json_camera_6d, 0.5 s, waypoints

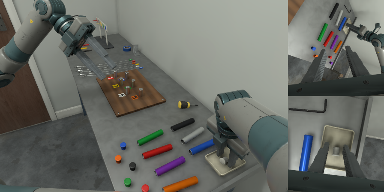R 271 205 602, 24 70 68, 47 52 -71, 36. L -122 -83 595, 67 74 10, 67 -53 -52, 50. Camera 542, 1 -80 -60
{"right": {"position": [0.271, 0.205, 0.602], "rotation": [0.848, -0.488, 0.207, 0.475, 0.525, -0.707], "gripper": 0.036}, "left": {"position": [-0.122, -0.083, 0.595], "rotation": [0.332, -0.414, 0.848, 0.668, -0.532, -0.521], "gripper": 0.050}}

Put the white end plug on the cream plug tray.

{"right": {"position": [0.263, 0.158, 0.537], "rotation": [0.833, -0.527, 0.168, 0.476, 0.527, -0.704], "gripper": 0.041}, "left": {"position": [-0.122, -0.083, 0.595], "rotation": [0.332, -0.414, 0.848, 0.668, -0.532, -0.521], "gripper": 0.050}}
